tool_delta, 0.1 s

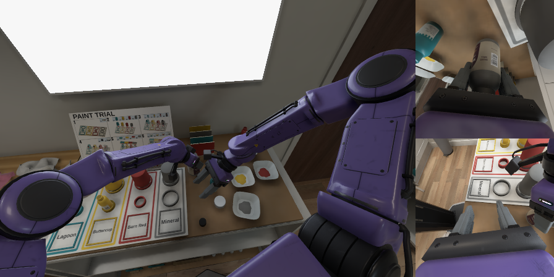R -25 537 288, -65 71 -28, -39 0 92, 52. L -58 592 445, 30 87 40, -80 0 60, 58. Base. Camera 684, 0 71 71, 100 0 0

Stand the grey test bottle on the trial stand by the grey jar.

R471502471500500500500 L517489445500500500491
